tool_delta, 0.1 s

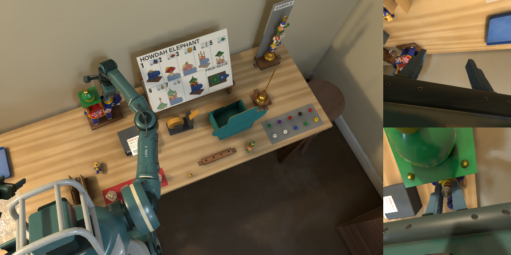R -372 1384 709, -25 96 -13, -42 1 91, 17. L -687 1319 297, 7 82 57, -99 0 13, 76. Base. Camera 2325, 2 93 37, 100 -2 0

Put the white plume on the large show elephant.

R499500508500500500492 L500500500
